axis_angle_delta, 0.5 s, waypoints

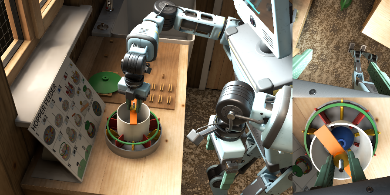R 509 -88 167, 0 1 -100, -87 49 0, 27. L 358 375 398, 0 0 -100, 0 -100 0, 110. Base. Camera 633 862 1082, -13 -73 -67, -99 15 4

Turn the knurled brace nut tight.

right position: 0.1 0.0 0.0; rotation: 0.01 0.01 -1.00 65.2; gripper: 0.0
left position: 0.0 0.0 0.0
base: 0.0 0.0 0.0
